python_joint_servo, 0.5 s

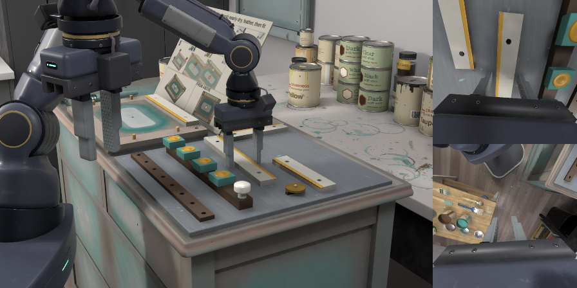R joints -12 2 13 92 -19 96 55, 353 -184 237, -1 0 -100, 50 86 0, 26. L joints 5 24 -5 93 -20 61 122, 474 322 25, 1 0 -100, -85 -53 -1, 52. Torso joints 572. Base. Camera 587 -814 480, -14 93 -35, 99 14 -1
right.servo_j([-0.211, 0.031, 0.231, 1.598, -0.324, 1.667, 0.964])
right.gripper.move(0.026)
left.servo_j([0.092, 0.422, -0.090, 1.618, -0.357, 1.061, 2.127])
left.gripper.move(0.052)
torso.move(0.572)
base.move(0.000, 0.000, 0.000)

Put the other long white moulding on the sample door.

left.servo_j([0.093, 0.425, -0.092, 1.618, -0.357, 1.059, 2.126])
left.gripper.move(0.012)
